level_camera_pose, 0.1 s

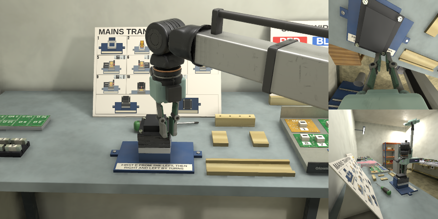R 3 402 770, 0 100 0, 93 0 36, 12. Base. Camera 505, -1 41 91, 100 2 0
R501600442500600500593500536012 B500500500

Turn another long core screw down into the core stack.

R502600443500600500550500587023
